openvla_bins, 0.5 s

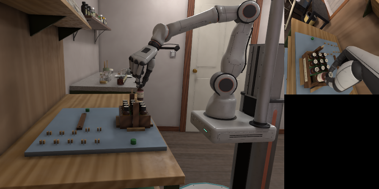R -8 -56 1040, -19 92 33, -61 15 -78, 8, tips 22 45 176, 22 84 178, 9 64 89, -14 61 79, -31 60 72. Base. Camera 365, 2 -98 -21

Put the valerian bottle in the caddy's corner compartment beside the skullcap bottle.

128 144 132 128 128 128 0 128 128 128 128 128 128 128 128 128 128 128 128 128 128 128 128 128 128
